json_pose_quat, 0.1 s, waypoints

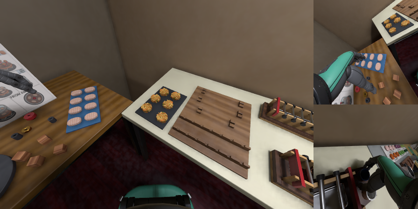R 274 -812 47, 0 0 -100, 6 -100 0, 52, tips 15 13 125, 24 80 125, 7 80 125, -10 41 64, -22 39 58. L 346 394 220, 0 -1 -100, -90 43 0, 96, tips 15 12 123, 21 -106 124, 4 -106 125, -13 -107 122, -28 -104 102. Base. Camera 143 -3 425, 67 -2 -74, -3 -100 0
{"right": {"position": [0.274, -0.812, 0.047], "rotation": [0.001, 1.000, 0.029, 0.001], "gripper": 0.052, "thumb": [0.015, 0.013, 0.125], "index": [0.024, 0.080, 0.125], "middle": [0.007, 0.080, 0.125], "ring": [-0.010, 0.041, 0.064], "little": [-0.022, 0.039, 0.058]}, "left": {"position": [0.346, 0.394, 0.220], "rotation": [0.001, 0.532, -0.847, 0.002], "gripper": 0.096, "thumb": [0.015, 0.012, 0.123], "index": [0.021, -0.106, 0.124], "middle": [0.004, -0.106, 0.125], "ring": [-0.013, -0.107, 0.122], "little": [-0.028, -0.104, 0.102]}, "base": [0.000, 0.000, 0.000]}

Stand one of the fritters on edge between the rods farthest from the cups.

{"right": {"position": [0.273, -0.812, 0.084], "rotation": [0.005, 1.000, 0.030, 0.000], "index": [0.024, 0.081, 0.125], "ring": [-0.010, 0.041, 0.066], "little": [-0.021, 0.039, 0.060]}, "left": {"position": [0.346, 0.394, 0.221], "rotation": [-0.001, 0.536, -0.844, 0.001]}, "base": [0.000, -0.001, 0.000]}
